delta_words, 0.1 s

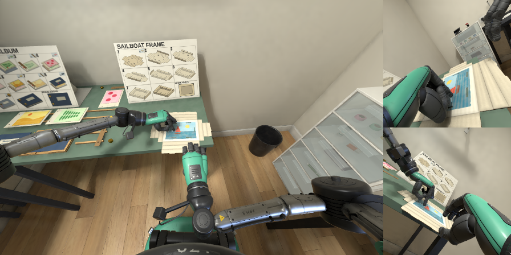R -15 436 222, -9 72 69, -8 -70 71, 24, tips 15 27 124, 21 66 125, 4 67 125, -12 67 122, -28 69 109. L -88 479 382, 52 85 6, -81 52 -29, 0, tips 21 -44 80, 17 -46 124, 6 -44 74, -10 -40 66, -23 -39 59. Base. Head 1 41. Camera 490, 0 77 63, 100 0 0

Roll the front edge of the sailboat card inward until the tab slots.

R left 6 down 15 away 5 tipaway 1 cw 2 open 1t500501500i500500500m500500500r500500500l500500500 L left 1 up 4 tipaway 0t500500500i500501499m500500500r500500500l500500500 E500500
